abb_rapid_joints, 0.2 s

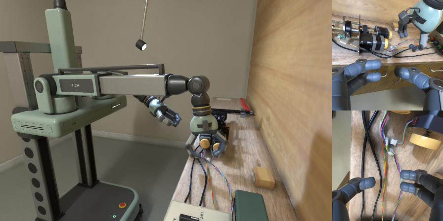R joints 7 93 264 -5 -82 -25, 772 -278 903, 18 -10 -98, 94 32 14, 40, tips 0 -29 130, 12 28 130, -12 28 130. L joints -33 87 34 -24 -29 132, 629 -149 959, 81 -29 -50, -22 -95 21, 20, tips 0 19 129, 12 -18 131, -12 -18 131. Torso joints 599. Camera 813 -854 1224, -30 92 -27, 95 31 0
T_ROB_R: MoveAbsJ [6.9,92.8,263.9,-4.8,-81.8,-24.7], vmax, fine, tool0;
T_ROB_R: g_MoveTo 39.8;
T_ROB_R: Set_thumb [0.0,-28.9,129.7];
T_ROB_R: Set_index [11.5,28.0,130.4];
T_ROB_R: Set_middle [-11.5,28.0,130.4];
T_ROB_L: MoveAbsJ [-33.1,86.6,33.8,-23.8,-29.5,131.5], vmax, fine, tool0;
T_ROB_L: g_MoveTo 20.2;
T_ROB_L: Set_thumb [0.0,19.4,129.5];
T_ROB_L: Set_index [11.5,-17.9,130.6];
T_ROB_L: Set_middle [-11.5,-17.9,130.6];
Set_torso [599.3];

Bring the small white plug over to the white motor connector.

T_ROB_R: g_MoveTo 46.3;
T_ROB_R: Set_thumb [0.0,-34.4,134.7];
T_ROB_R: Set_index [11.5,34.5,136.4];
T_ROB_R: Set_middle [-11.5,34.5,136.4];
T_ROB_L: Set_thumb [0.0,19.3,129.4];
T_ROB_L: Set_index [11.5,-18.4,130.6];
T_ROB_L: Set_middle [-11.5,-18.4,130.6];
